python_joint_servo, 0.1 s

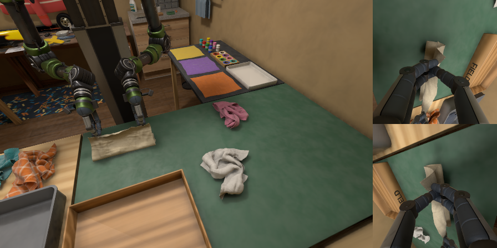R joints -36 -25 122 -49 -51 -121, 415 -99 97, 42 0 -91, -90 11 -42, 0, tips 0 1 143, 12 1 145, -12 1 145. L joints -38 -24 122 -50 -52 -120, 417 90 97, 42 -1 -91, 90 11 42, 0, tips 0 -3 143, 12 -2 146, -12 -2 146. Torso joints 658. Base. Camera 993 123 600, -69 21 -70, 32 95 -4
right.servo_j([-0.634, -0.440, 2.137, -0.863, -0.892, -2.105])
right.gripper.move(0.000)
right.move_thumb(0.000, 0.001, 0.143)
right.move_index(0.012, 0.001, 0.145)
right.move_middle(-0.012, 0.001, 0.145)
left.servo_j([-0.656, -0.422, 2.128, -0.866, -0.911, -2.101])
left.gripper.move(0.000)
left.move_thumb(0.000, -0.003, 0.143)
left.move_index(0.012, -0.002, 0.146)
left.move_middle(-0.012, -0.002, 0.146)
torso.move(0.658)
base.move(0.000, 0.000, 0.000)

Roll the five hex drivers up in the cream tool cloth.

right.servo_j([-0.636, -0.447, 2.134, -0.870, -0.889, -2.095])
right.move_thumb(0.000, 0.023, 0.128)
right.move_index(0.012, -0.018, 0.134)
right.move_middle(-0.012, -0.018, 0.135)
left.servo_j([-0.671, -0.428, 2.121, -0.894, -0.912, -2.077])
left.move_thumb(0.000, -0.024, 0.129)
left.move_index(0.012, 0.017, 0.135)
left.move_middle(-0.012, 0.017, 0.135)
